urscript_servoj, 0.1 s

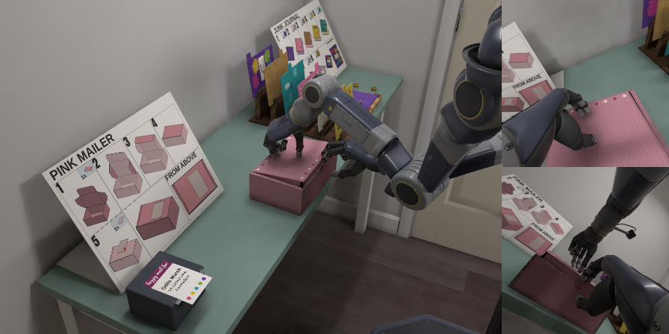R joints 12 -23 -51 93 -113 -42 100, 412 -7 91, 74 -5 -67, 67 0 74, 30, tips 14 25 124, 24 68 126, 6 72 125, -10 40 66, -21 40 59. L joints -42 30 24 83 -18 -79 31, 537 -2 106, -8 -22 -97, -98 -18 12, 40, tips 12 -15 126, 24 -69 125, 7 -70 125, -10 -40 66, -22 -39 59. Torso joints 641. Base. Camera 75 1045 815, 40 -73 -56, -88 -48 -1
servoj([0.2103, -0.4018, -0.8841, 1.6153, -1.9779, -0.7392, 1.7447]) # right
rq_move(174) # right
set_thumb([0.014, 0.025, 0.124]) # right
set_index([0.024, 0.068, 0.126]) # right
set_middle([0.006, 0.072, 0.125]) # right
set_ring([-0.010, 0.040, 0.066]) # right
set_little([-0.021, 0.040, 0.059]) # right
servoj([-0.7366, 0.5292, 0.4155, 1.4514, -0.3056, -1.3826, 0.5482]) # left
rq_move(149) # left
set_thumb([0.012, -0.015, 0.126]) # left
set_index([0.024, -0.069, 0.125]) # left
set_middle([0.007, -0.070, 0.125]) # left
set_ring([-0.010, -0.040, 0.066]) # left
set_little([-0.022, -0.039, 0.059]) # left
set_torso([0.641])
set_base([0.000, 0.000, 0.0000])

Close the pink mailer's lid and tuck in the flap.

servoj([0.2117, -0.4019, -0.8838, 1.6161, -1.9763, -0.7384, 1.7434]) # right
rq_move(171) # right
set_thumb([0.015, 0.024, 0.124]) # right
set_index([0.024, 0.071, 0.127]) # right
set_middle([0.006, 0.070, 0.125]) # right
servoj([-0.7373, 0.5210, 0.4171, 1.4454, -0.3027, -1.3776, 0.5504]) # left
rq_move(150) # left
set_thumb([0.012, -0.016, 0.125]) # left
set_middle([0.006, -0.070, 0.125]) # left
set_ring([-0.010, -0.041, 0.065]) # left
set_little([-0.021, -0.039, 0.059]) # left
set_base([0.000, 0.000, -0.0002])
